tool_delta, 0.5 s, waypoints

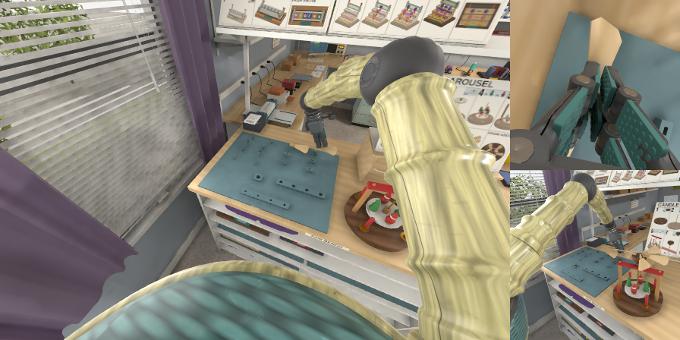R 336 559 721, 42 89 -15, -35 1 -94, 4. Camera 660, 0 72 69, 100 0 0

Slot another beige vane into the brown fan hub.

R557581433530501441496
